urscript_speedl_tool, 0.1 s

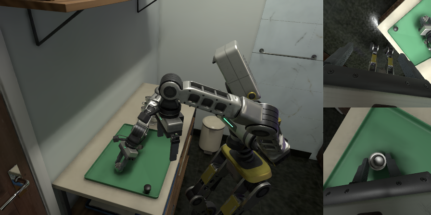R -174 819 778, -45 86 -25, -49 0 87, 40. L 37 467 540, 0 100 0, -33 0 95, 110. Base. Camera 869, 2 52 86, 100 -5 0

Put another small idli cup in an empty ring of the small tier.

speedl(in_tool([0.013, 0.093, -0.173, -0.14, 0.00, 0.22]), a=5) # right
rq_move(184) # right
speedl(in_tool([0.000, 0.000, 0.000, 0.00, 0.00, 0.00]), a=5) # left
rq_move(0) # left
set_base([0.000, 0.000, 0.00])
